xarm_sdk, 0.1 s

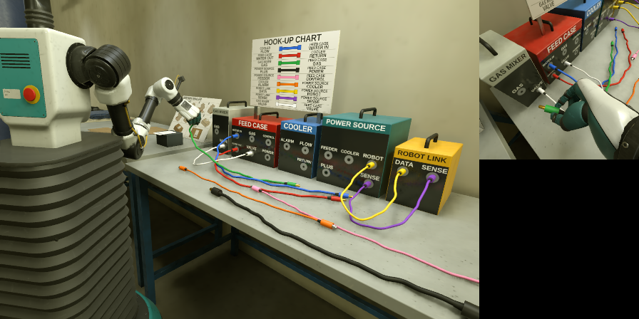R 538 -278 182, 66 5 -75, -20 -95 -24, 3, tips 17 34 124, 16 59 126, 7 45 63, -11 43 55, -23 42 51. Base. Camera -732 -669 377, 95 13 -28, 14 -99 3
arm.set_servo_cartesian([537.7, -278.1, 182.5, -162.3, -38.5, -22.9])
arm.set_gripper_position(25)
arm.move_thumb(16.6, 34.3, 124.4)
arm.move_index(15.6, 58.9, 125.8)
arm.move_middle(6.7, 45.3, 62.6)
arm.move_ring(-10.8, 43.4, 55.2)
arm.move_little(-22.5, 42.0, 50.8)
base.move(0.0, 0.0, 0.0)

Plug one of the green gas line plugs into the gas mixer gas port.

arm.set_servo_cartesian([563.2, -274.8, 162.8, -164.0, -35.6, -30.3])
arm.set_gripper_position(0)
arm.move_thumb(19.3, 51.5, 118.8)
arm.move_index(18.6, 40.9, 118.8)
arm.move_middle(6.6, 45.1, 61.9)
arm.move_ring(-11.0, 43.5, 54.8)
arm.move_little(-22.0, 42.0, 51.1)
